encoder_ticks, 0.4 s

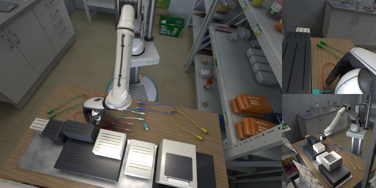R joints 18 39 89 -68 78 134, 607 -359 73, 25 -29 -92, -79 -62 -2, 12, tips 22 43 177, 22 91 178, 9 62 105, -14 57 94, -31 55 84. Torso joints 507. Base. Camera 963 -202 810, -54 18 -82, 23 97 5
2253,2490,3055,1275,2941,3573,12,22,43,177,22,91,178,9,62,105,-14,57,94,-31,55,84,507,0,0,2048

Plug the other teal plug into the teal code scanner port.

2242,2393,3118,1275,2982,3536,12,22,43,177,21,91,177,9,62,105,-14,57,93,-30,56,84,507,0,0,2048
